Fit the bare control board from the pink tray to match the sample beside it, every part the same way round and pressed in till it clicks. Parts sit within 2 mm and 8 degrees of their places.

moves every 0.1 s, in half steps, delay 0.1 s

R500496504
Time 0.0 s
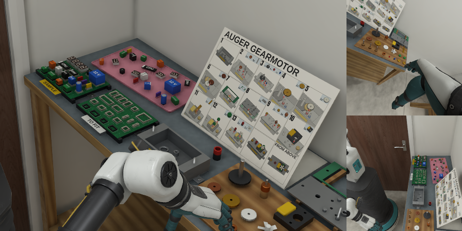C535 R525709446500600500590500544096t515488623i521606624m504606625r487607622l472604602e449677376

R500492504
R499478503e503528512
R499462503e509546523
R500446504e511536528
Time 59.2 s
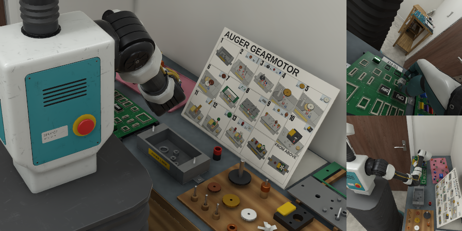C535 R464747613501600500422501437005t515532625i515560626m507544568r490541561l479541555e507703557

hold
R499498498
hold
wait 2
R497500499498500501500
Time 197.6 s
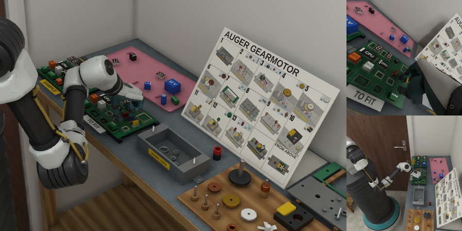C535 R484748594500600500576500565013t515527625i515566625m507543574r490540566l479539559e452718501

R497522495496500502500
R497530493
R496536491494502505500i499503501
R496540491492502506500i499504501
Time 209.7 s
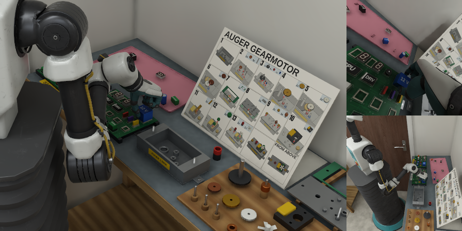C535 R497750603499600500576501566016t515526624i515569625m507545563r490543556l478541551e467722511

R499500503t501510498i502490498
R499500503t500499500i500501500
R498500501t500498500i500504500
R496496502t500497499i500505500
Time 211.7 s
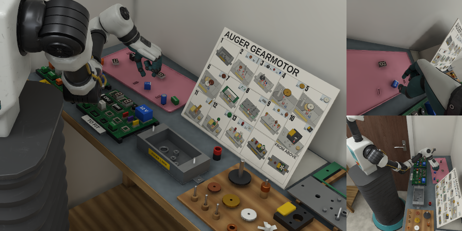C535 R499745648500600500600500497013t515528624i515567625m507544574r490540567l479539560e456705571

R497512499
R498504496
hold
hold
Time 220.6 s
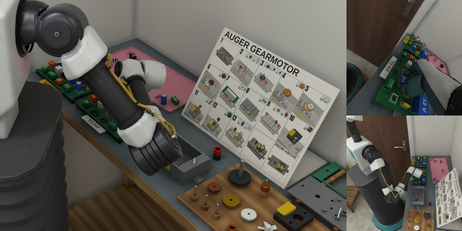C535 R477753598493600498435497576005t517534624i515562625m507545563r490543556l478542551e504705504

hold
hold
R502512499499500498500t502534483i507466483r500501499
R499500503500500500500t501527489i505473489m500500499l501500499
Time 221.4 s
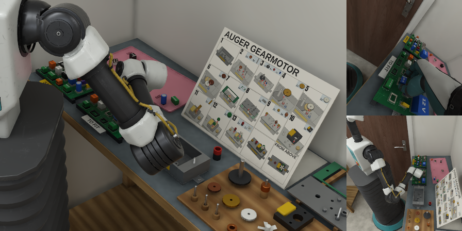C535 R478752598493600498435497576007t515532624i515563625m507545562r490543556l478542551e505704503

Rt501510497i501490497
Rt501509498i501492498
Rt501508498m499500501r500499501l500500501
Ri501493498m499500502l500499501
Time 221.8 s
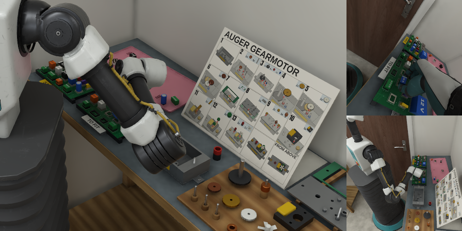C535 R477750598493600498435497576007t516532625i515563626m506545563r490543556l478542551e506703503

Rt501507498r500499502l500499502
R499498503495500504500i501494498m500499503l501499502
R500496504488500512500r500500502
R502496504483500519500t501506499
R501498506481498520500i501493499m500500501l500500501
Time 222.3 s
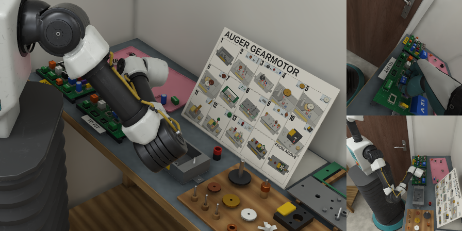C535 R477750598488599493435497576007t516532624i515564625m506544566r490542558l479541553e509701506

R502500504479498521500
R500500504479498521500m500500501r500499501
R499500503484498517500
Rm500500501
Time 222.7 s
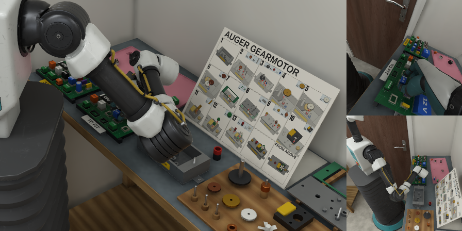C535 R478750598474594479434498575007t517532625i515564626m506544566r490542559l478541554e510702513

R498498501499500503500
hold
hold
hold
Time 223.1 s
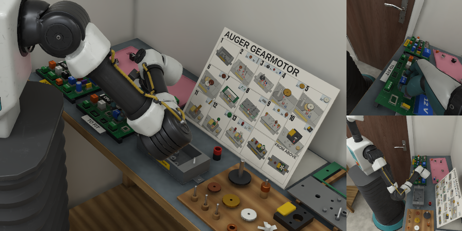C535 R478751598471593477434498575007t517532625i515564626m506544567r490541560l478541554e510701513

R498500501
R498502501498500501500
R498504501
R498502501
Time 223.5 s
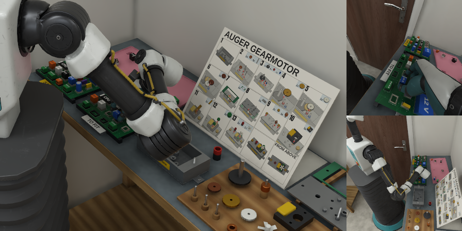C535 R478751598471593477434498575007t517532625i515564626m506544567r490541560l478541554e509702514

R497504499
R497504499
R497504499
R498502501
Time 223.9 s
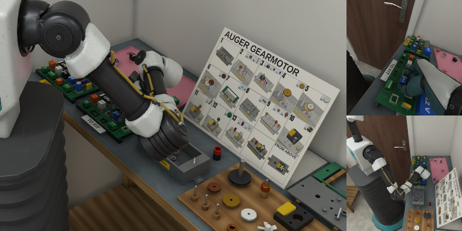C535 R478752598471593477434498575007t517532625i515564626m506544567r490541560l478541554e508703513

hold
R498500501
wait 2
R498498501t500505499i500495499
R496496502t500502500i500498500
Rt500499500i500501500
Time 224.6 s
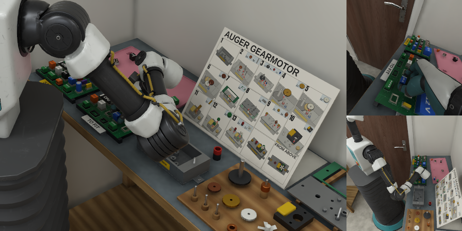C535 R478753598471593477434498575007t517531625i515564626m506544567r490541560l478541554e508703514

R496494502t500497500i500503500
R498488501t500495500i500505500
R497480499t499494499i500505499m500500502r500500502l500499502
R497468499501498497500t499496499i500502499m500499504r500500503l500499504
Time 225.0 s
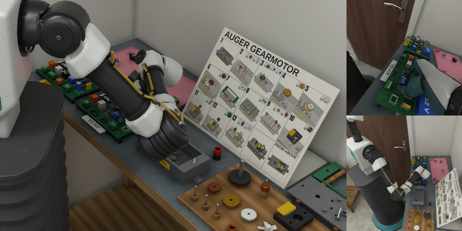C535 R477751598471593477434498575015t517526625i515568626m506544567r490541560l478540554e509702514

R499458498504498494500t499499499m500498504r500500503
R502462495511500486500i500499500m500499503l501499503
R506476488518502478500m500500502r500500502l501500502
R507488481524502471500t499500500m500501502r500500502
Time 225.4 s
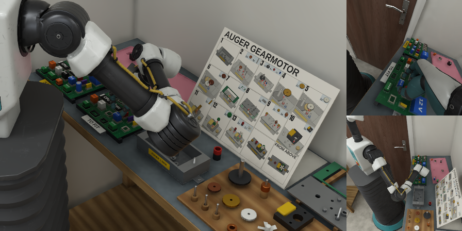C535 R479744597480596483434499575015t516525624i515569625m506542572r490541563l479539559e516695510

R506494480528500465500l500500501
R502502486524498471500m500501502r500499501
R500508491516500482500r500499501
R501512497506500490500r500499501
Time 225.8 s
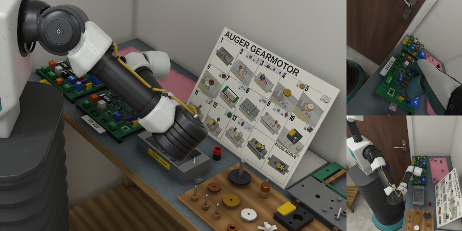C535 R481745595498600499434500575016t515525624i515569625m506543574r490540565l479539559e516692501

R500512500
R499512503
R500516500
R503520496497500499500
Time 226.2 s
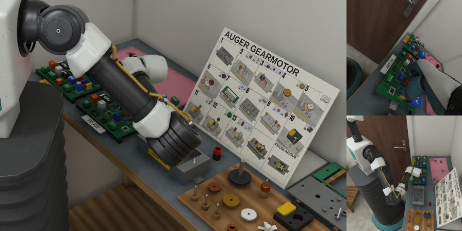C535 R481747595500600501434499575015t515525624i516567625m506543574r490540566l479539559e514695500

R504526494495500498500
R506530493i499502501
R507532492492500497500
R509532491i499504502
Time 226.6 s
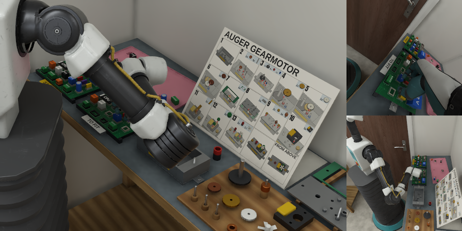C535 R480747595499600502433498574014t515525624i515565624m507543574r490540566l479539559e513695500

hold
Ri499506503
hold
Ri499507503
R507522492493502494500i499508503
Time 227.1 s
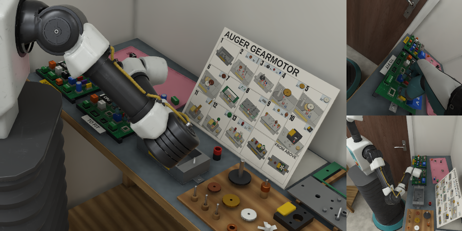C535 R480747595499600502433498574014t515525624i515565624m507543574r490540566l479539559e513695501

R505504496496502495500i499509503
R502490499496502497500
R502482504497504499500i499508502
R509474518499514498500t500502500i500501500
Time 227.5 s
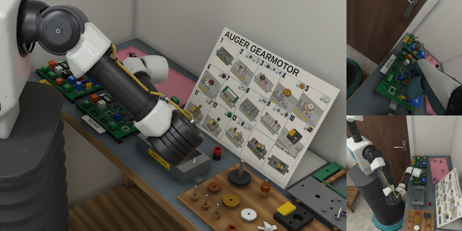C535 R481746595499600501434499575018t515525624i514573627m506543574r490540566l479539559e516692500

R525468534499530498500i500495498
R545470554499548498500i501493498
R566480573500566500500
R576492586500576500500
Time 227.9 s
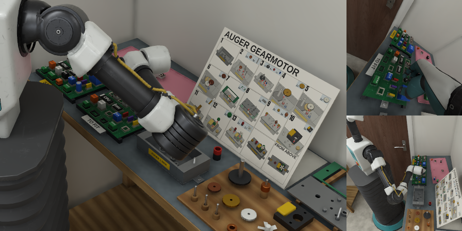C535 R490740605500600500460500592013t515527624i515567626m506543574r490540566l479539559e515694505

R579498591500580500500
R575500588499578498500
R570500582499574498500
R559506567501562497500
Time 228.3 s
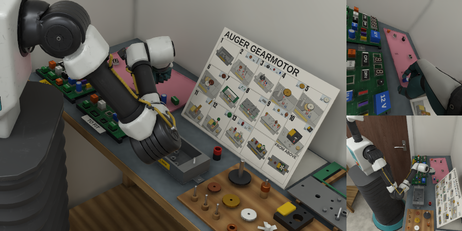C535 R506740622499600500513500599013t515527624i515567626m506543574r490540566l479539560e500709520

R539518545501542497500
R521526525501524497500
R507524510
R501516502
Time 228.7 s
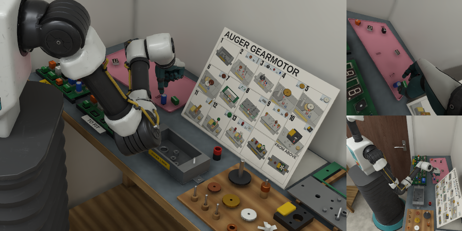C535 R512745629500600500533500594013t515527624i515567626m506543574r490540566l479539560e492713528

R499506498
R497500499500500500500
hold
hold
R499502498
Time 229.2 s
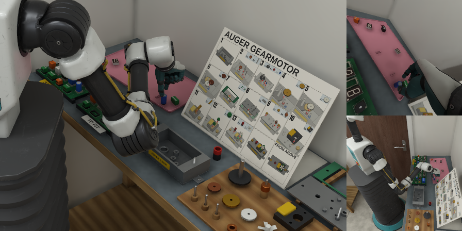C535 R512746629500600500533500594013t515527624i515567626m506543574r490540566l479539560e492714528

R498508496
R498518496
R496524497
R497522499
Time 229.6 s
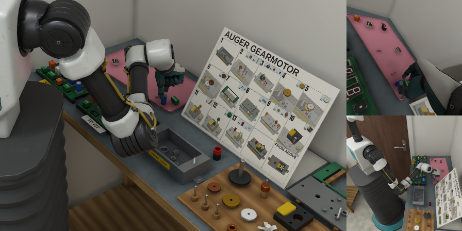C535 R512750629500600500533500594013t515527624i515567626m506543574r490540566l479539560e491714527

R497516499t500504500i500495500
R500508500
R499504498i500495500
Rt500504500i500494500
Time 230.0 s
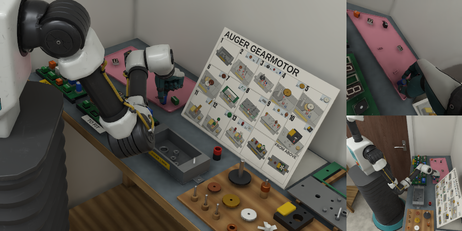C535 R512753628500600500533500594008t515530624i515562626m506543574r490540566l479539560e490715527

R497498499i501494500
Rt500501500i500497499
Rt500504499i500496498m500500498r500500498l500500498
Ri500497498m500500497r500500497
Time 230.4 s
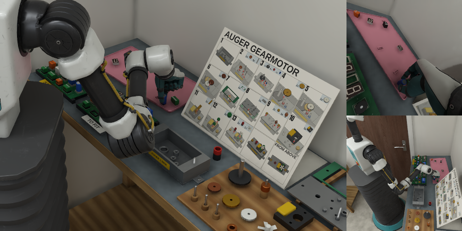C535 R512753628500600500533500594006t515530625i516560626m506543574r490540565l479539559e490715527

Rt501507499i501494499m500500497l501500497
Rm500500497r500501498
hold
Rm500500498r500501498l500501499
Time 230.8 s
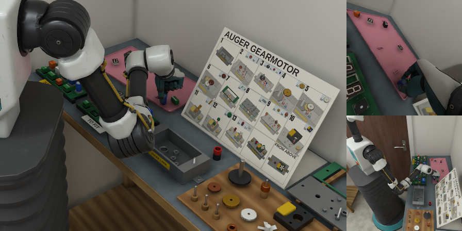C535 R512753628500600500533500594005t515531625i516560626m507544570r490541562l479539556e490715527

hold
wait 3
R499492498
R498480496
R490460489
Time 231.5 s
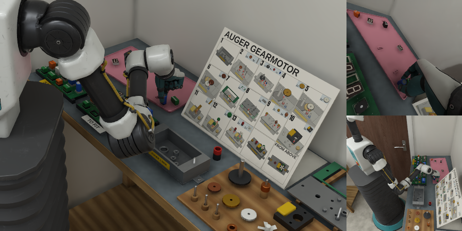C535 R512751628500600500533500594006t515531625i516560626m507544569r490541561l479540556e490715527

R481444478
R465436455
R450434433
R440448416
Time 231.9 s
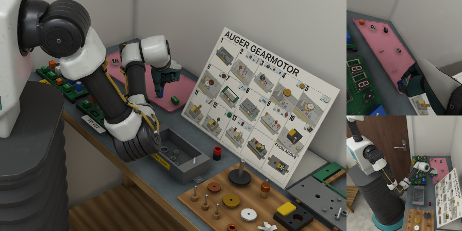C535 R506740620500600501533499594006t515531625i516560626m507544569r490541561l479540556e494713519

R435466409
R434484407
R433498410
R435512414
